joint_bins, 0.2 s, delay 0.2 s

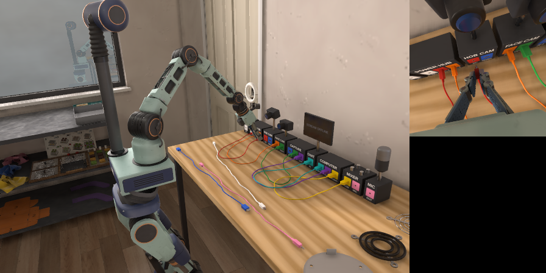R joints -31 45 -19 94 10 13 14, 678 163 58, 51 -1 -86, -2 -100 0, 12. Torso joints 388. Base. Camera -215 -1141 685, 37 85 -36, 90 -42 -6

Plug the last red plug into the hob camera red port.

128 129 128 127 128 128 128 0 128 128 128 128
